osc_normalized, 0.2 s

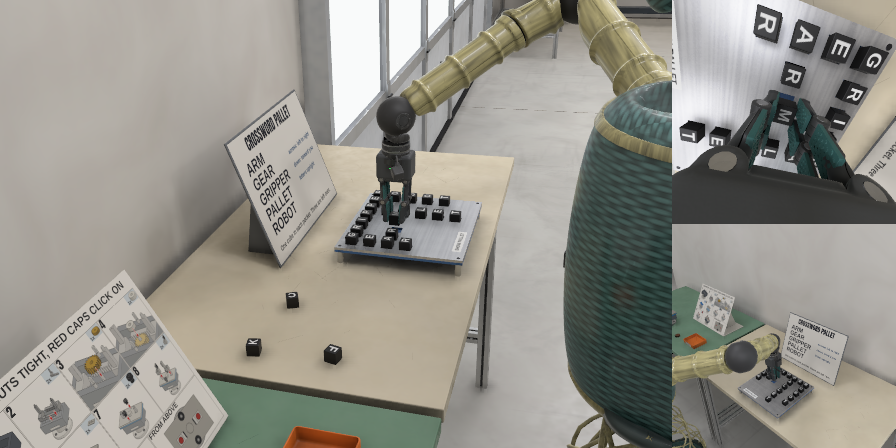R 673 -280 88, 0 1 -100, 97 23 1, 24. Base. Camera -72 1139 833, 49 -76 -43, -85 -52 -4

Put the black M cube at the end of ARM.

[-0.002, -0.003, -0.026, 0.001, 0.001, 0.015, 1.00, 0.000, 0.000, 0.000]
